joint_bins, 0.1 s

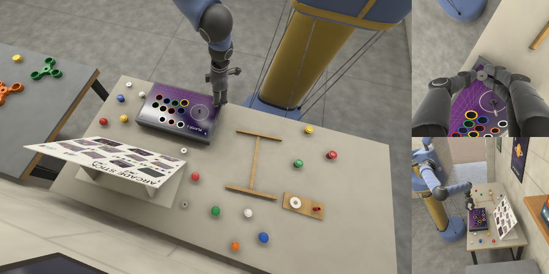R joints 89 60 -115 129 -70 -16 121, 513 -336 82, -1 0 -100, 82 57 -1, 13, tips 0 -18 177, 15 16 178, -15 17 177. Torso joints 826. Base. Camera 971 -183 765, -36 -17 -92, -40 92 -1

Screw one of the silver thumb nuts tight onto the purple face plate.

127 128 129 128 127 127 164 0 128 128 128 128 128 128 128 128 128 128 128 128 128
